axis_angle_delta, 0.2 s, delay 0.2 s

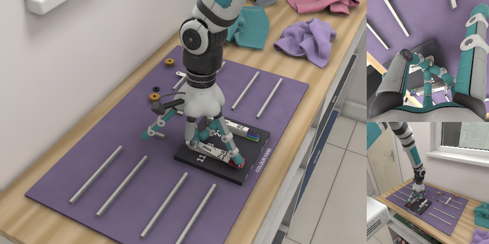R 547 45 41, -2 13 -99, 6 -99 -13, 6, tips 0 -9 131, 106 -35 135, 5 9 132, -9 11 132, -102 -33 139. Base. Camera 301 686 713, 30 -68 -67, -92 -40 1

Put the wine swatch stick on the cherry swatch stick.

position: 0.0 0.0 0.0; gripper: 2.3; thumb: 0.0 -1.0 0.1; index: 0.6 -0.1 -0.5; middle: 0.6 0.6 0.0; ring: -0.2 0.5 0.1; little: -1.2 -0.3 -1.0
